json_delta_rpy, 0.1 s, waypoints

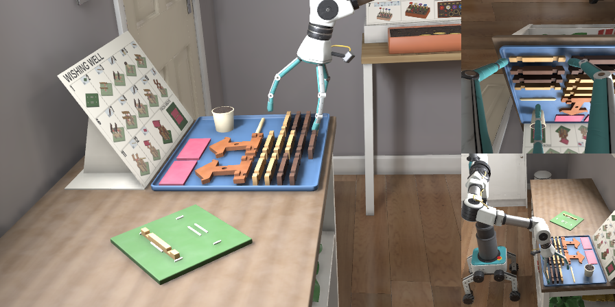R 463 -673 841, 25 0 -97, 50 86 13, 146, tips 0 -80 199, 69 40 200, -69 40 200. Base. Camera 310 850 1383, 21 -90 -38, -98 -18 -10

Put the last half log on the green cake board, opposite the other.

{"arm": {"position": {"x": -0.3, "y": 0.1, "z": -12.0}, "rotation": {"roll": -0.3, "pitch": 0.0, "yaw": 0.4}, "thumb": {"thumb_x": 0.0, "thumb_y": 0.2, "thumb_z": 0.8}, "index": {"index_x": 0.1, "index_y": -0.1, "index_z": 0.0}, "middle": {"middle_x": 0.2, "middle_y": -0.2, "middle_z": 0.0}}, "base": {"forward": 0.0, "left": 0.4, "turn_left": 0.0}}
